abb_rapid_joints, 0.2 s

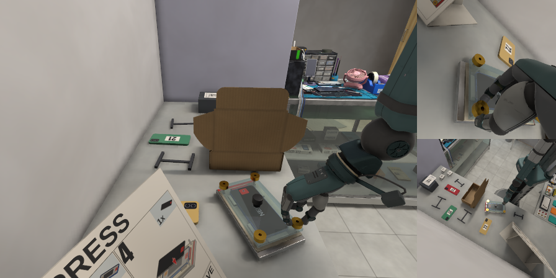R joints -34 33 141 -31 0, 387 242 52, 0 0 -100, 82 57 0, 8, tips 8 31 124, 16 63 125, 7 45 70. Torso joints 722. Base. Camera 291 636 452, 59 -64 -49, -73 -68 1
MoveAbsJ [-34.4,33.1,140.5,-30.6,-0.1], vmax, fine, tool0;
g_MoveTo 8.1;
Set_thumb [8.3,30.9,124.1];
Set_index [16.5,63.3,124.9];
Set_middle [6.8,44.7,69.5];
Set_torso [721.5];
Set_base [0.0,0.0,0.0];

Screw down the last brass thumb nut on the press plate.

MoveAbsJ [-34.1,33.1,140.6,-30.5,-0.1], vmax, fine, tool0;
g_MoveTo 13.5;
Set_thumb [16.3,25.9,124.1];
Set_index [14.5,69.3,124.9];
Set_middle [6.8,44.7,69.6];
Set_base [-0.1,0.0,0.0];
